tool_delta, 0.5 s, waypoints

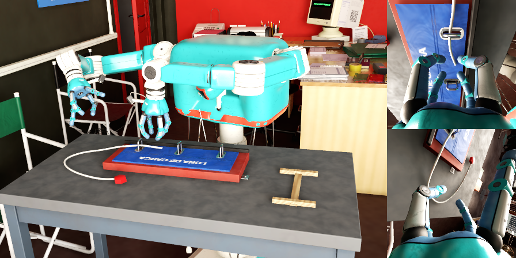R -383 433 1393, 35 73 -59, -58 -32 -75, 30, tips 0 -22 123, 95 0 110, 0 22 123, -91 0 113. L -150 491 1309, -10 99 4, -46 -8 88, 36, tips 0 25 123, 24 0 123, 0 -24 123, -25 0 123. Base. Camera 578, -2 34 94, 100 4 0

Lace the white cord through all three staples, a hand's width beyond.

R478516469490510500501t500500500i502500498m500500500r496500496 L513512523509492500501t500500500i500500500m500500500r500500500 B500500500
